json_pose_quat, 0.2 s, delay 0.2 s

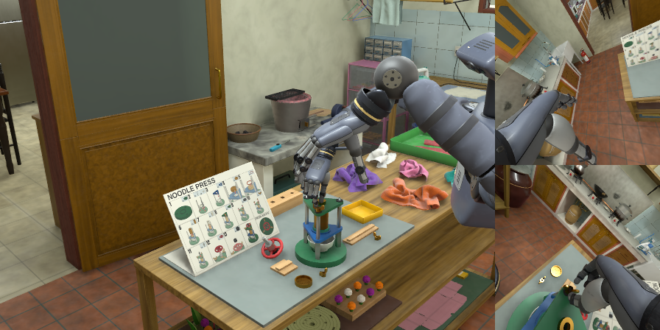R 514 -98 242, 0 0 -100, 36 93 0, 8, tips 15 30 124, 15 64 125, 6 43 74, -10 41 66, -21 39 59. L 414 476 579, 0 0 -100, -100 0 0, 96, tips 15 12 123, 21 -106 124, 4 -106 125, -13 -107 122, -28 -104 102. Base. Camera 317 1412 978, 25 -89 -37, -97 -26 -3
{"right": {"position": [0.514, -0.098, 0.242], "rotation": [0.000, -0.181, -0.983, 0.002], "gripper": 0.008, "thumb": [0.015, 0.030, 0.124], "index": [0.015, 0.064, 0.125], "middle": [0.006, 0.043, 0.074], "ring": [-0.010, 0.041, 0.066], "little": [-0.021, 0.039, 0.059]}, "left": {"position": [0.414, 0.476, 0.579], "rotation": [0.000, 0.707, -0.707, 0.000], "gripper": 0.096, "thumb": [0.015, 0.012, 0.123], "index": [0.021, -0.106, 0.124], "middle": [0.004, -0.106, 0.125], "ring": [-0.013, -0.107, 0.122], "little": [-0.028, -0.104, 0.102]}, "base": [0.000, 0.000, 0.000]}

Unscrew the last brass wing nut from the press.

{"right": {"position": [0.513, -0.098, 0.248], "rotation": [0.000, -0.414, -0.910, 0.003], "ring": [-0.010, 0.041, 0.065], "little": [-0.021, 0.039, 0.060]}, "left": {"position": [0.415, 0.475, 0.579]}}
